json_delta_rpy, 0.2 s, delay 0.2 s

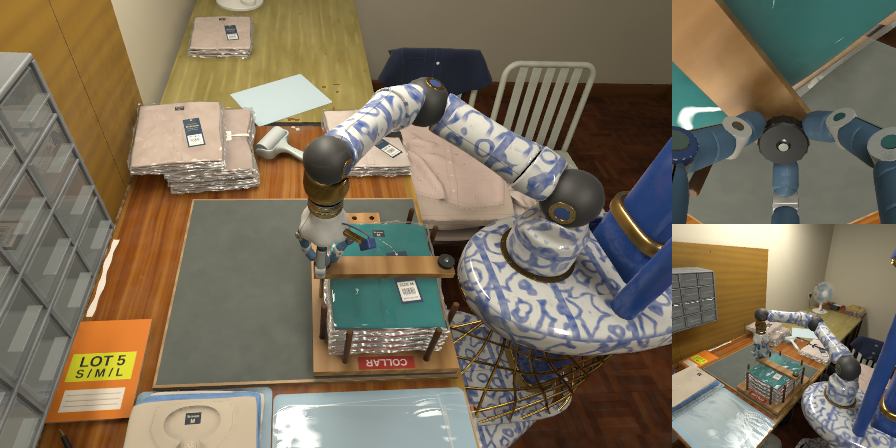R 538 30 166, 0 -1 -100, 95 32 0, 28, tips 0 -22 147, 19 11 147, -19 13 147. Base. Camera 609 550 856, -12 -66 -74, -99 11 5

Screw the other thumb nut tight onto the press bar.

{"arm": {"position": {"x": 0.3, "y": 0.1, "z": -0.1}, "rotation": {"roll": 0.1, "pitch": -0.4, "yaw": -24.5}, "grip": 0.08, "thumb": {"thumb_x": 0.0, "thumb_y": 6.7, "thumb_z": -1.9}, "index": {"index_x": -8.3, "index_y": -3.9, "index_z": -2.7}, "middle": {"middle_x": 9.1, "middle_y": -4.8, "middle_z": -3.0}}}
